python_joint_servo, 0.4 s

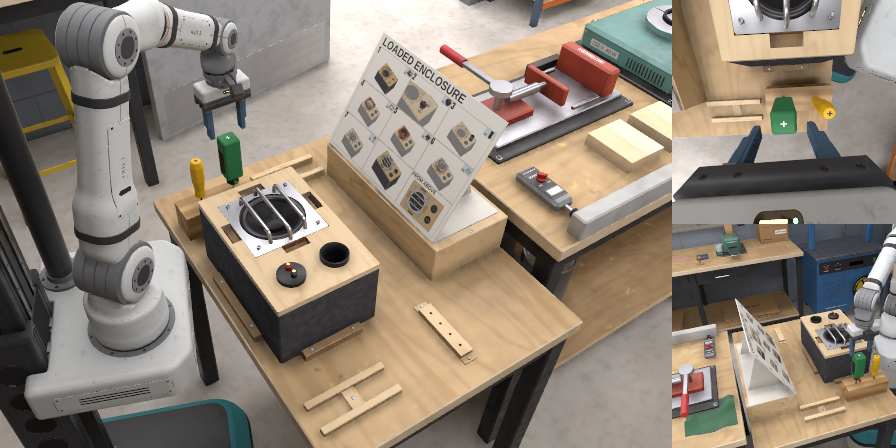R joints -57 10 112 0 59 125, 298 367 253, 0 0 -100, -93 -38 0, 64. Torso joints 479. Base. Camera 249 -859 1143, 17 69 -70, 98 -22 2
arm.servo_j([-0.997, 0.166, 1.955, -0.001, 1.025, 2.184])
arm.gripper.move(0.064)
torso.move(0.479)
base.move(0.000, 0.000, 0.000)

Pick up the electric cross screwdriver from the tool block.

arm.servo_j([-0.992, 0.178, 1.962, 0.005, 1.013, 2.193])
